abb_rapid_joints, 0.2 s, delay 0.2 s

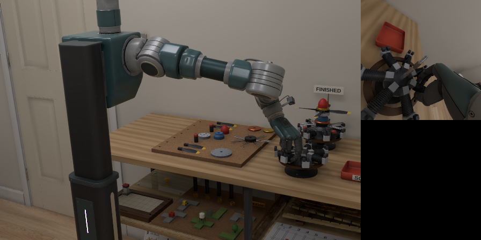R joints 34 79 -60 102 52 -98 143, 354 -507 75, -2 -2 -100, -46 -89 2, 24, tips 14 26 125, 24 64 126, 6 65 125, -10 43 56, -22 42 51. Torso joints 778. Base. Camera -1105 -952 695, 82 49 -30, 50 -86 -5
MoveAbsJ [34.2,79.3,-60.2,101.8,51.6,-98.3,143.3], vmax, fine, tool0;
g_MoveTo 23.6;
Set_thumb [14.1,26.0,124.6];
Set_index [23.8,64.2,126.2];
Set_middle [6.0,65.0,125.1];
Set_ring [-10.0,43.1,56.2];
Set_little [-22.0,42.0,50.9];
Set_torso [778.0];
Set_base [0.0,0.0,0.0];

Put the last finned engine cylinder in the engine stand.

MoveAbsJ [35.1,80.7,-59.2,103.6,52.8,-100.0,142.7], vmax, fine, tool0;
g_MoveTo 36.9;
Set_thumb [14.6,21.2,124.6];
Set_index [23.8,72.9,125.3];
Set_middle [6.1,72.0,125.2];
Set_ring [-10.0,41.6,59.2];
Set_little [-22.0,40.5,54.4];
